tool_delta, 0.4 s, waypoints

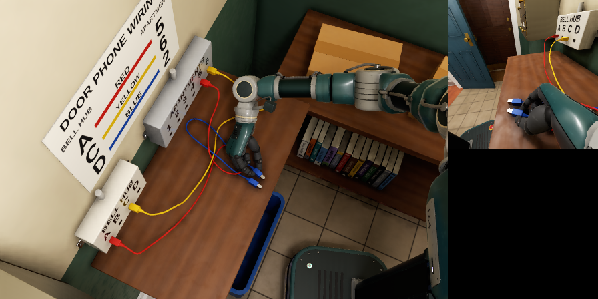R 73 1098 431, 45 74 -49, -73 -1 -68, 2, tips 16 35 124, 16 58 125, 6 44 73, -10 40 64, -21 39 58. Base. Camera 1112, -1 91 41, 100 1 0

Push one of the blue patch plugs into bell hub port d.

R530490470498501506499t500508498i501493498m500500496r500500497l500500497
